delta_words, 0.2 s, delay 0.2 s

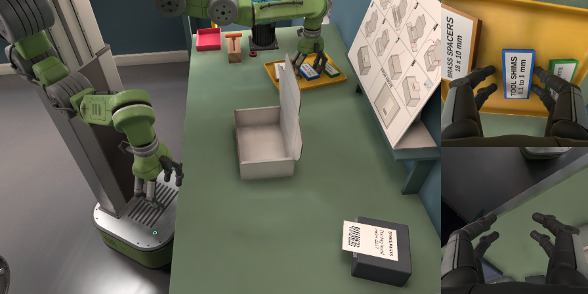R -195 691 527, 6 100 -4, 48 0 88, 60, tips 18 -38 147, 18 38 146, -18 38 147, -18 -38 147. L 273 794 1147, 0 100 0, 95 0 32, 65, tips 19 41 147, 18 -40 147, -18 -40 147, -18 40 147. Base. Camera 1633, -6 72 69, 100 8 0

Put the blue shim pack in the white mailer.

R right 0 close 1t500501500i500500500m500500500r500500500 L left 2 down 2 close 9t500494500i500506500m500505500r500495500 B500500500
